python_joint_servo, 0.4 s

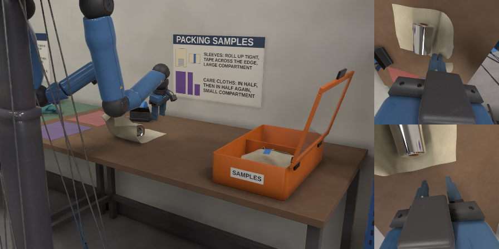R joints -3 5 108 13 -100 -84, 501 -142 128, 20 24 -95, 98 0 21, 45. L joints -42 -1 123 -9 -111 -54, 370 -3 167, 23 -1 -97, -97 4 -23, 2. Torso joints 766. Base. Camera -858 -1202 560, 80 53 -27, 55 -83 0
right.servo_j([-0.057, 0.088, 1.877, 0.229, -1.738, -1.474])
right.gripper.move(0.045)
left.servo_j([-0.738, -0.011, 2.141, -0.164, -1.942, -0.946])
left.gripper.move(0.002)
torso.move(0.766)
base.move(0.000, 0.000, 0.000)

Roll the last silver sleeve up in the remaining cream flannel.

left.servo_j([-0.581, 0.205, 1.901, -0.081, -1.993, -1.067])
left.gripper.move(0.000)
